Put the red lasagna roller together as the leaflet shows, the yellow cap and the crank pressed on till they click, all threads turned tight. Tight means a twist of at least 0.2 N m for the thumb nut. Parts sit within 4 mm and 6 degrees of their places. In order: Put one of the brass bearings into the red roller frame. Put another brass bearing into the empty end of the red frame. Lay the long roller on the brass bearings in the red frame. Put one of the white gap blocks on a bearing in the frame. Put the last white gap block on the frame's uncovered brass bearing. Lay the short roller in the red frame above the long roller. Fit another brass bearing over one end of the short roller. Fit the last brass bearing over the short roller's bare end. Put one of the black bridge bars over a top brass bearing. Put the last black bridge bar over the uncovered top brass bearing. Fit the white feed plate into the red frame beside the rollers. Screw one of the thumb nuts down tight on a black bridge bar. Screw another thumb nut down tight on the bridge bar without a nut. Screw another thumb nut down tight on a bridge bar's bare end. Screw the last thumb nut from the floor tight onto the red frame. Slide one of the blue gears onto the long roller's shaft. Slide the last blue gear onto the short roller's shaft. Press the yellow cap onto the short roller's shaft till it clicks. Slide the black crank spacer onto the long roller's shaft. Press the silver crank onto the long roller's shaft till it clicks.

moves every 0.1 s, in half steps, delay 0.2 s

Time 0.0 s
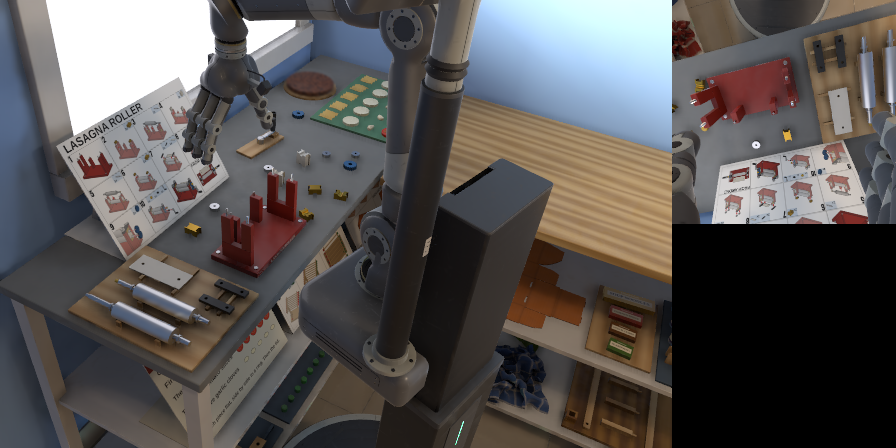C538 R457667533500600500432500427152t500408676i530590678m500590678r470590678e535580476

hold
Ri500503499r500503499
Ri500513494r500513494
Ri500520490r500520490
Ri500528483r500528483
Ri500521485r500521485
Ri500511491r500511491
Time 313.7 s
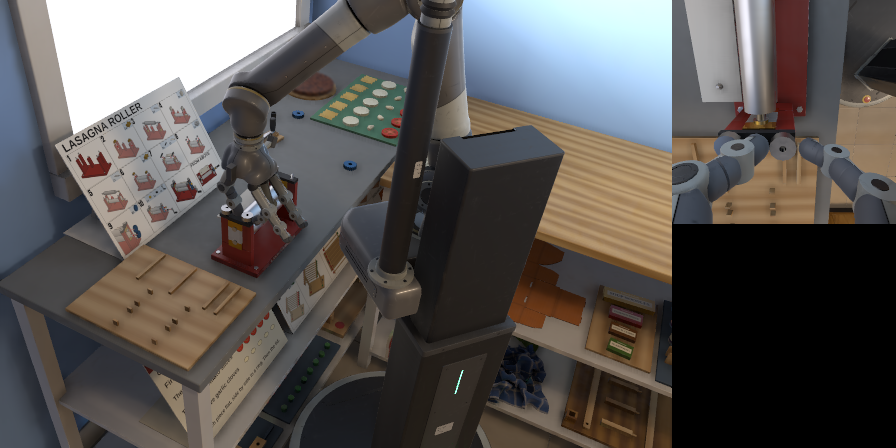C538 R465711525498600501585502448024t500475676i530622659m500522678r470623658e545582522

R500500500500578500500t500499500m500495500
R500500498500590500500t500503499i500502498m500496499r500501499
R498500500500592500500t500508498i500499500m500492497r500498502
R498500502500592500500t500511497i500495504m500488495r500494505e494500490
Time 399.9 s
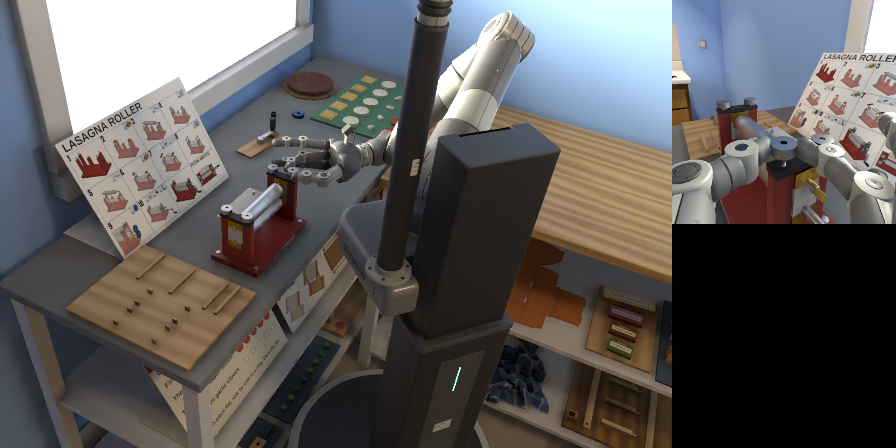C538 R489713571412501452452500588019t500477675i530594676m500519678r470595676e604630594

R500504500e493498503
hold
R500502500
hold
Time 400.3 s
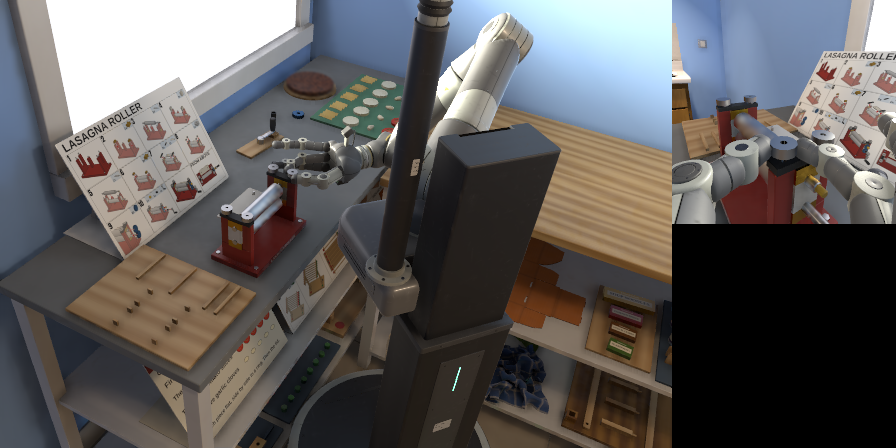C538 R489714571412501452452500588019t500477675i530594676m500519678r470595676e603631595

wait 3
R502498500
hold
hold
Rt500506498m500490497
Rt500499500m500499500
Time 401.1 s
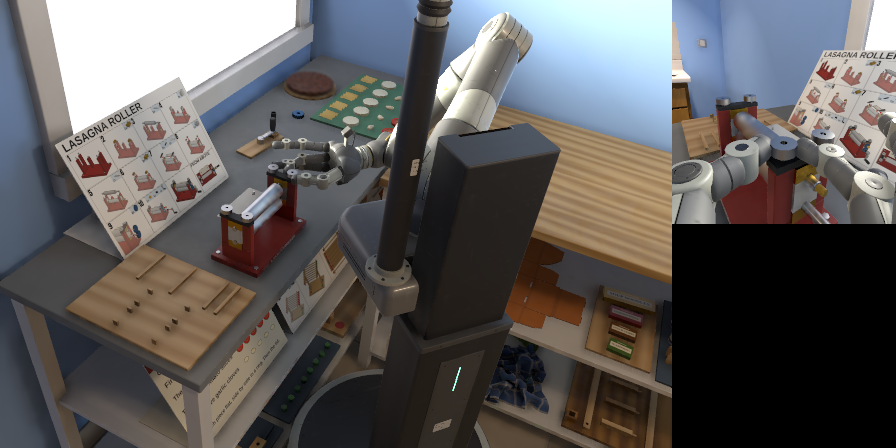C538 R489714571412501452452500588019t500477675i530594676m500520678r470595676e603631595

Rt500498500m500501500
Rt500497500m500502499
Rt500496500m500503499
Rt500495500i500509496m500506500r500509496
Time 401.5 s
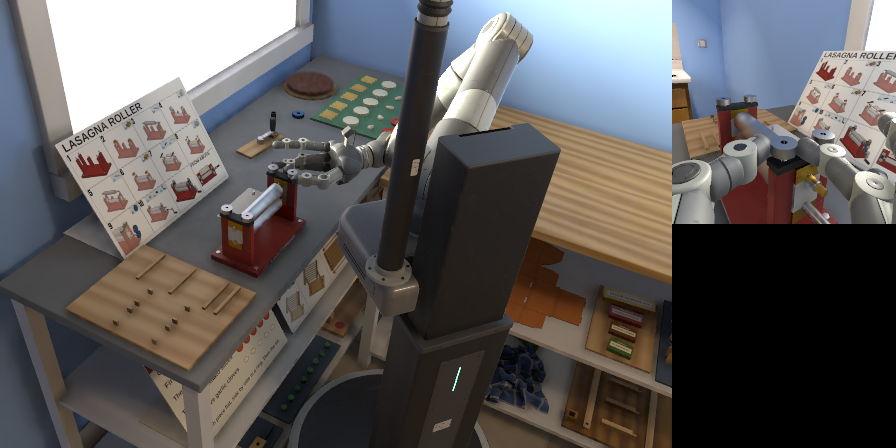C538 R489714571412501452452500588024t500475675i530594676m500522678r470595676e603631595

Rt500497500i500517491r500519490
Rt500498500i500517490r500522486
Ri500516489r500518487
R500498500i500514489r500511491
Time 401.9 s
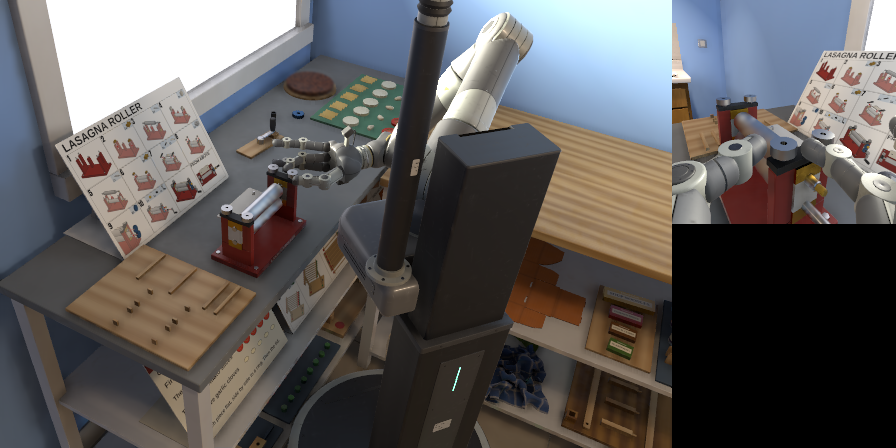C538 R489714571412501452452500588032t500471675i530609669m500527678r470611668e603631595

Ri500511492r500507494
Ri500507495r500504496
R500492500r500503498
R500476500502500498500i500501499
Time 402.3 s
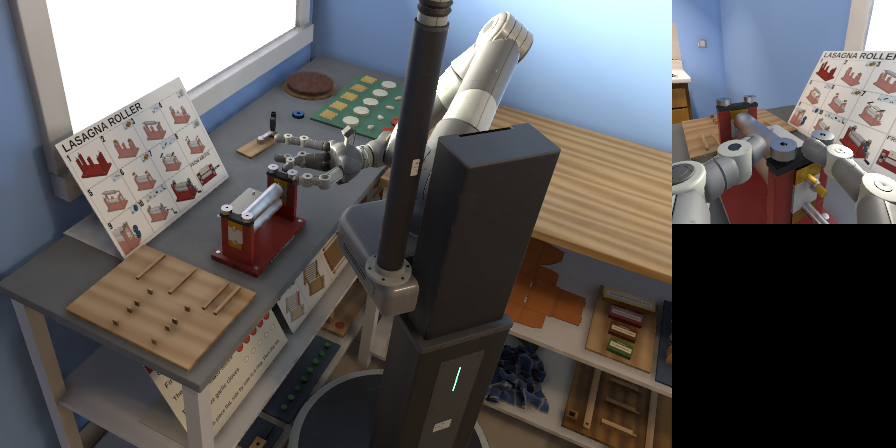C538 R489714571412501452452500588033t500471675i530624657m500527678r470623658e603630595

R500472498510498492500e493446468
R498480498521496480500e476416448
R498488500529496471500
R496490499531496470500i500502498
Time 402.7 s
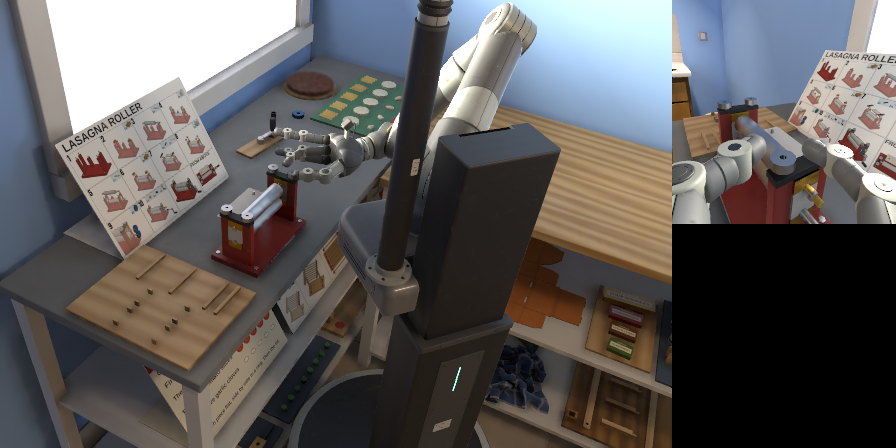C538 R489709571414516452450496587033t500471675i530623659m500527678r470625657e600618587

R497492497531496472500
R496492499531496472500
R498492500531494470500i500503497
R497492497529492469500
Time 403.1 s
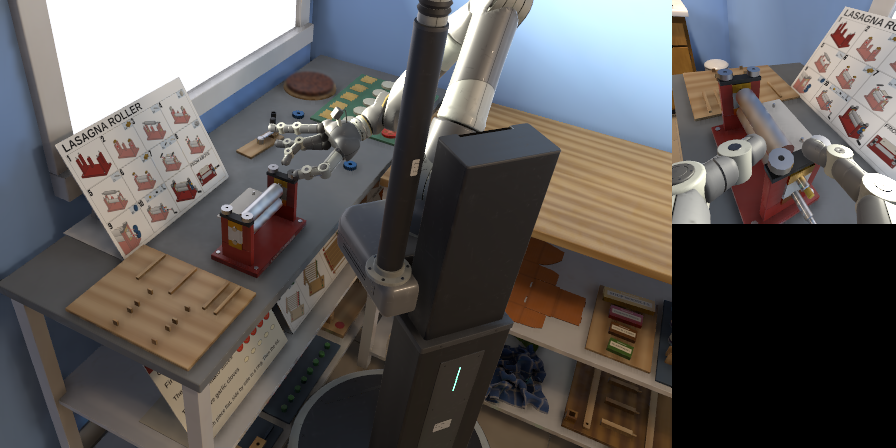C538 R488708571421542456446488584033t500471675i530623659m500527678r470625657e586596568

R495494497529492467500
R496494499529490467500
R495492497532488466500
R495492497535486459500
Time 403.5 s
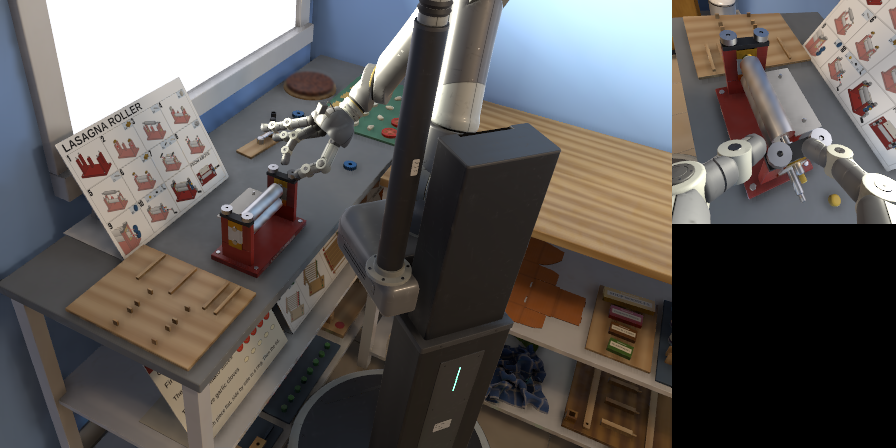C538 R488707571441573465436484575033t500471675i530622659m500527678r470625657e568583545

R493492494537482453500
R493494494534482454500
R494496499530482457500
R494496499525484460500
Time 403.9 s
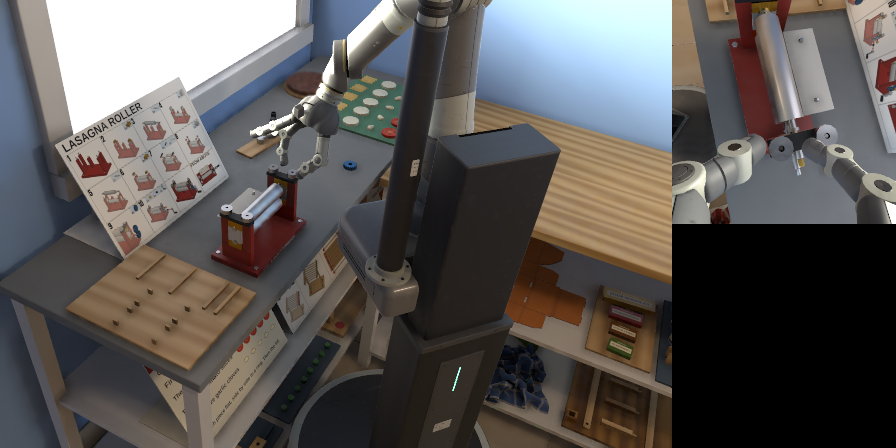C538 R487706570469593480424488564033t500471675i530622659m500528678r470625657e555580522

R494498499522486464500
R495502497519486467500
R496510499515490477500
R498522502
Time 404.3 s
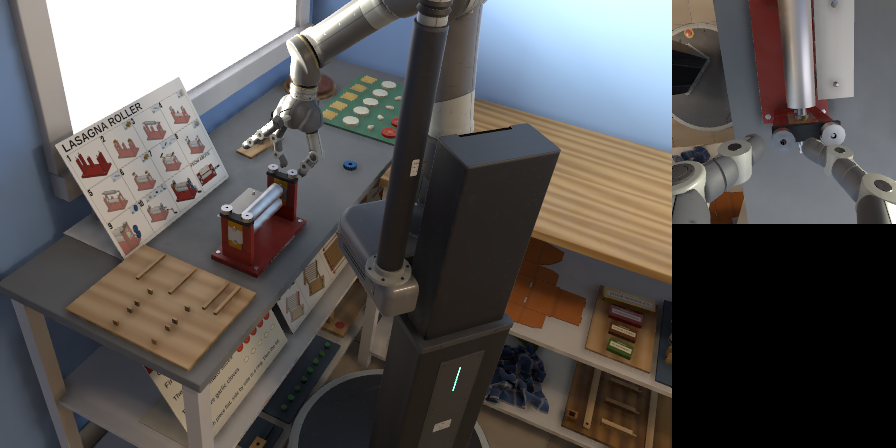C538 R487706570498600496416500554033t500471675i530622659m500528678r470625657e556580528

R500522498
R500512498
hold
hold
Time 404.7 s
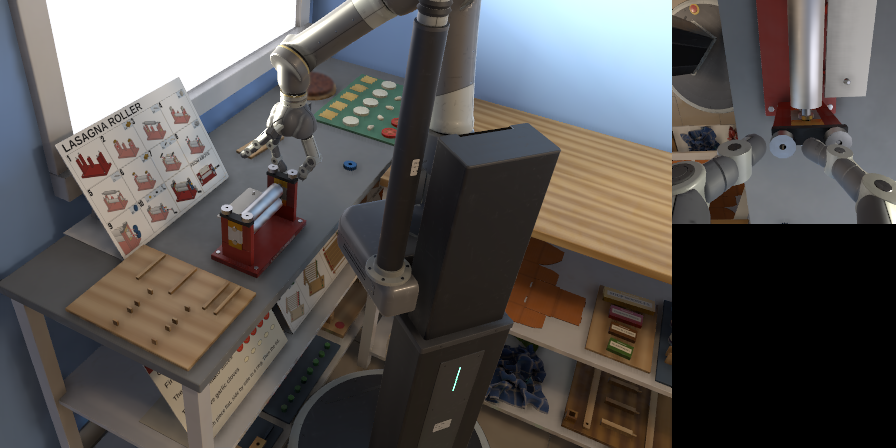C538 R487710570502600499415502552033t500471675i530622659m500528678r470625657e557582537

hold
Rt500504501i500502498m500495500
R500500500500504500500
R500500500500510500500t500504500m500495500
R500500500500522500500t500506500m500495500
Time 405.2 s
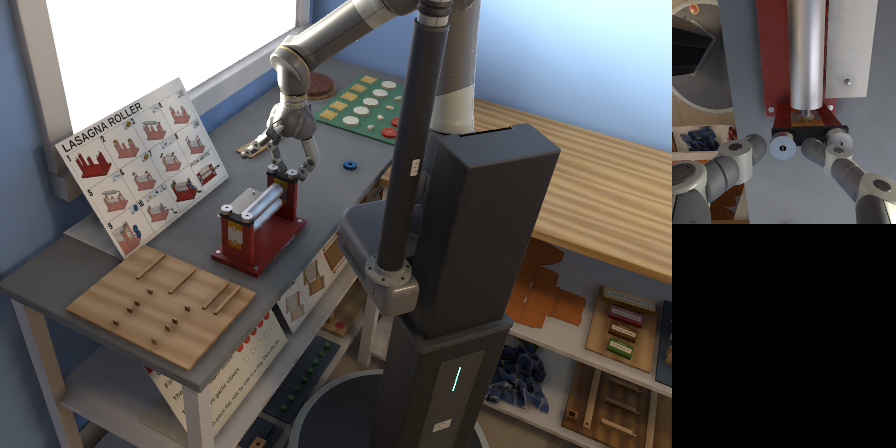C538 R487710570502600499416502553028t500473676i530622660m500524678r470625657e557582537

R502500500500556500500t500506500m500495500
R502500500500590500500t500501500m500498500
R502500500500602500500t500503499m500495498r500499500
R502500502500602500500t500506497i500499500m500489496r500496503
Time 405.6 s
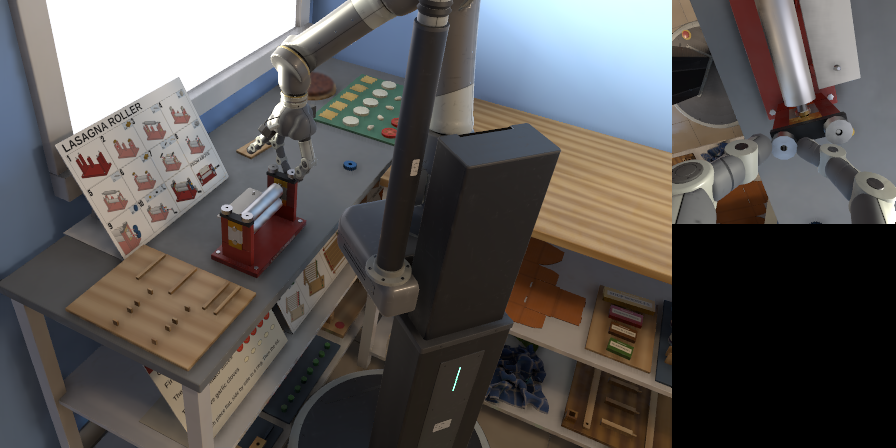C538 R487710570501600498453502588022t500476677i530621660m500522679r470625657e556581535

R502500502500600500500t500509496i500495504m500486494r500492506
R500500500500600500500i500493506m500487495r500492506
R502500500502600500500t500509497i500494504m500487496r500495504
R502498500502598500500i500496503r500498502
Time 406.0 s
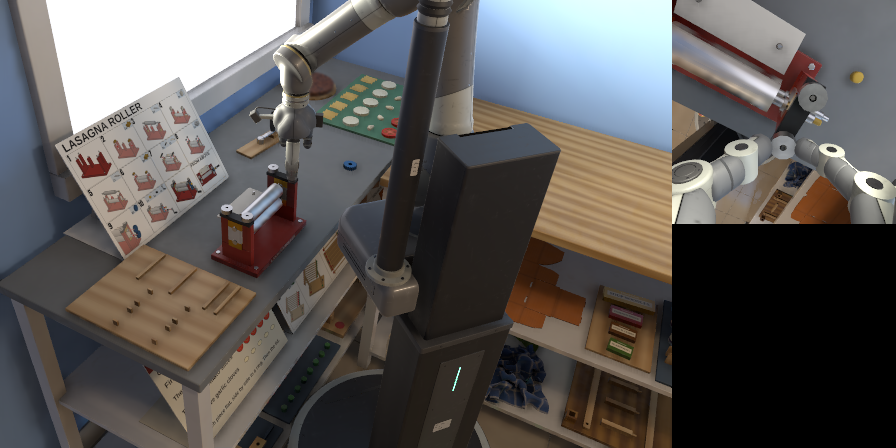C538 R487710570500600498529502596019t500477676i530613666m500520678r470610669e555581532

R502498500500596500500i500496503
R502500500500596500500i500494504r500499501
R500500500500596500500t500510497i500497502
R500500498500594500500
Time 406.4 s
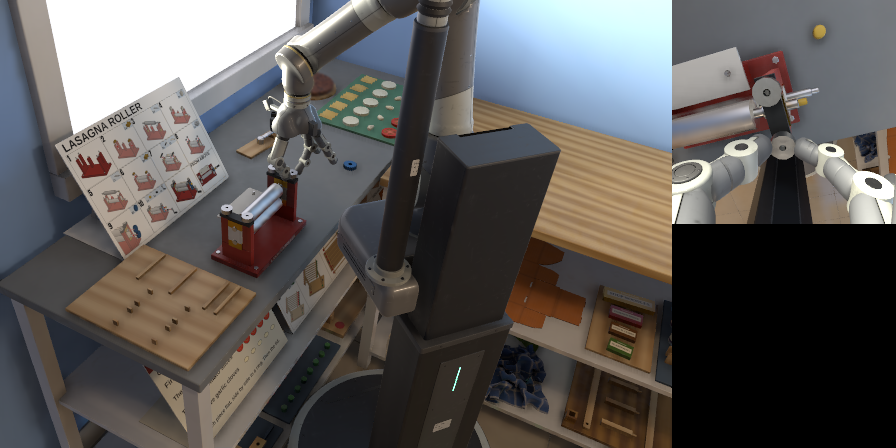C538 R487710570498600499587502549019t500476676i530607671m500519678r470610669e555581529

R502500500500592500500i500499500
R500500500500592500500
R500500500502592500500
R500498500502584500500i500495502r500501499
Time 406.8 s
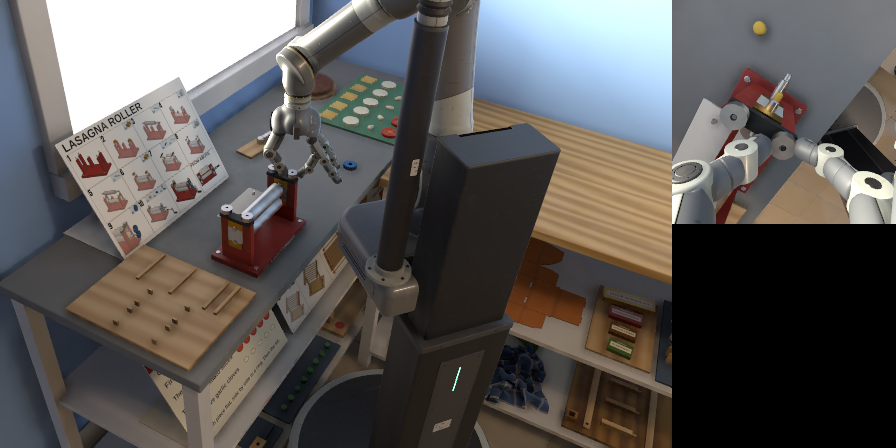C538 R487710570498600500599502488019t500477676i530606671m500519678r470607671e554581528

R502498500500548500500t500509497i500494503
R502500500500514500500i500494503
Ri500494503
hold
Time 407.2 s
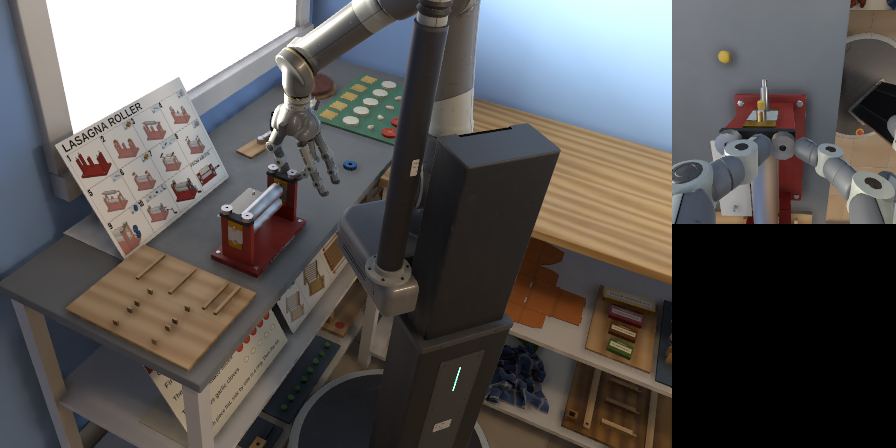C538 R487710570498600501587502451019t500477676i530600674m500519678r470603673e554580527

R502498500500496500500t500507498i500498501m500491497r500503498
R502498500500486500500t500502499i500502499m500497499r500501499
R502498500500470500500t500499500m500501500r500501500
R502496500500444500500t500498500i500503499m500502500
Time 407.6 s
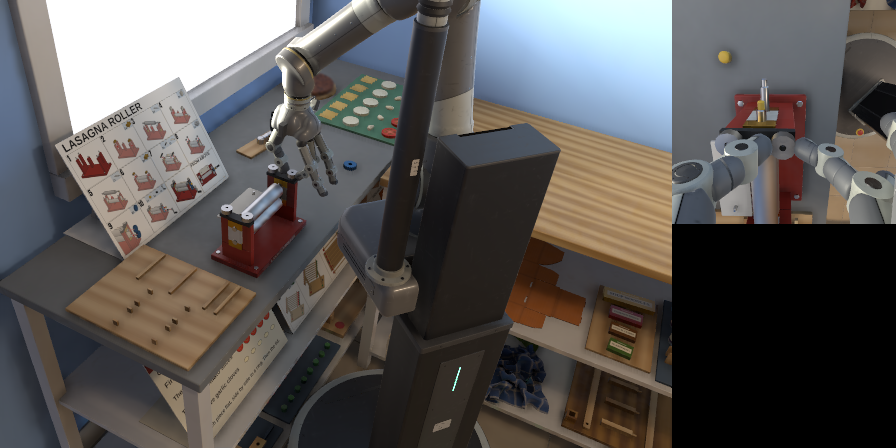C538 R487710570498600501589502454020t500476676i530597676m500519678r470602674e554580527

R500496502500420500500t500497500m500504500
R500498502500410500500t500496500m500505500
R500500500498408500500i500503498m500505500r500502499
R500500500498408500500t500499500i500512493m500503500r500511493
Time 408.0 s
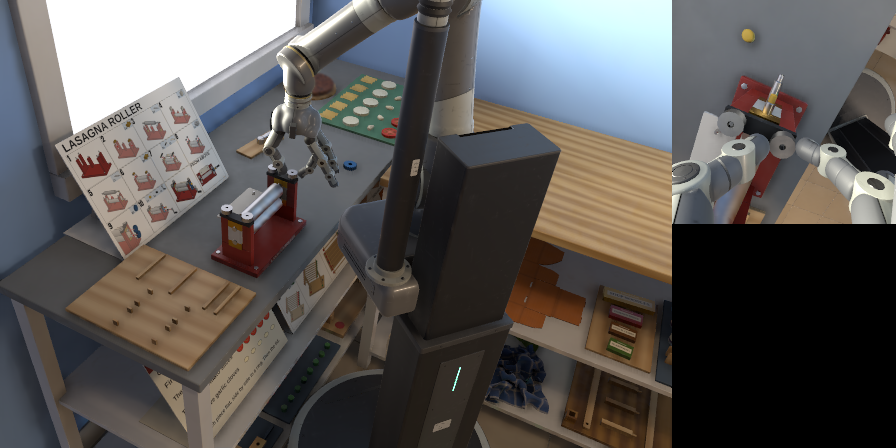C538 R487710570498600500600502508027t500473676i530600674m500523678r470603673e555580527

R500500500500408500500i500515490r500512492
R500500500500408500500i500515490r500508494e503500513
R500500500500406500500i500513490r500510492
R499500504500402500500i500510492r500510491
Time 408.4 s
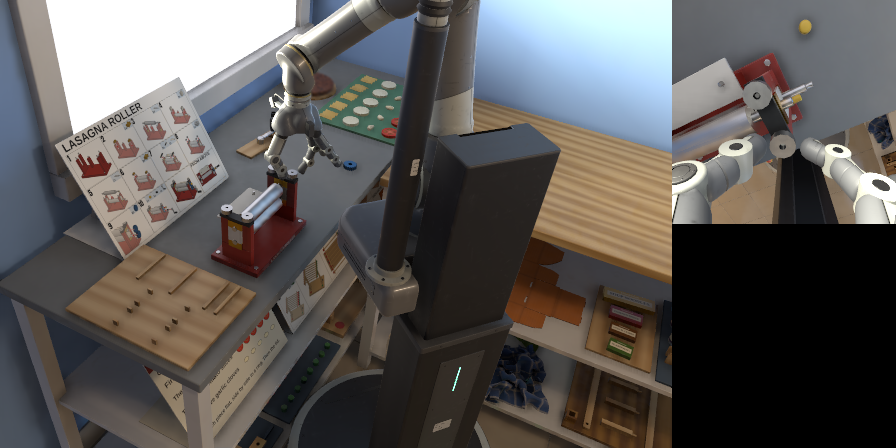C538 R487710570499600498570502571031t500471676i530614665m500526678r470614666e555581529

R498498500500402500500
R498498500500404500500i500503497r500505496
R500500500500402500500r500503498
R500500500500400500500i500501499e504502519
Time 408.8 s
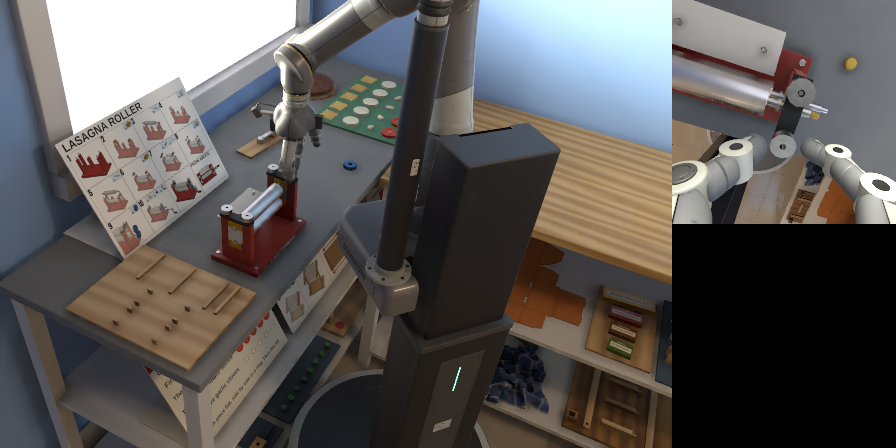C538 R487709570500600498502502600031t500472676i530624658m500526678r470623658e555581531

R500500500500400500500
R500500500500400500500
R498500498500398498500
R498500500500398498500
